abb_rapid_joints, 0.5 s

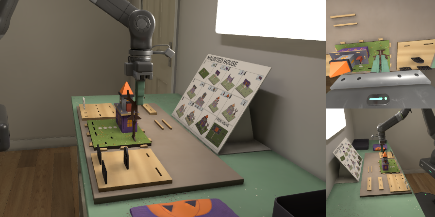R joints 22 42 81 0 57 -12, 526 -259 148, 0 0 -100, -17 -98 0, 4. Torso joints 477. Base. Camera 165 -1072 366, 46 85 -26, 88 -47 4
MoveAbsJ [21.9,42.3,80.5,-0.2,57.2,-11.8], vmax, fine, tool0;
g_MoveTo 3.8;
Set_torso [477.2];
Set_base [0.0,0.0,0.0];

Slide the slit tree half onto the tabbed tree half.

MoveAbsJ [21.9,43.2,80.9,-0.2,55.9,-11.7], vmax, fine, tool0;
g_MoveTo 0.0;
